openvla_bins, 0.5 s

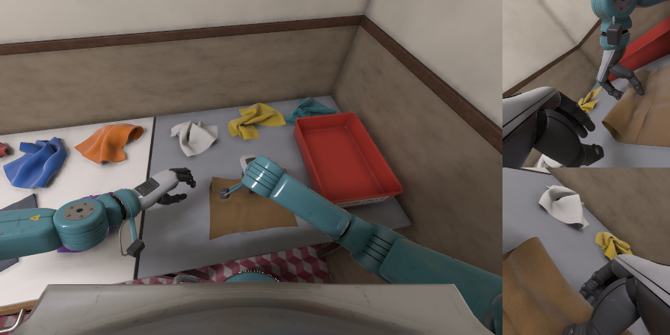R -8 39 608, 0 54 84, -16 -83 54, 35, tips 15 11 124, 21 61 126, 4 60 126. L -175 60 523, 28 22 93, -52 85 -5, 22, tips 15 -28 125, 21 -65 125, 4 -65 126. Base. Head 0 57. Camera 555, 0 -54 -84

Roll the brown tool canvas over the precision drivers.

128 125 129 101 133 125 54 128 128 128 128 128 128 128 128 128 128 128 128 128 128 128 59 128 128 128 128 128 128 128 128 128 128 128 128 128 128
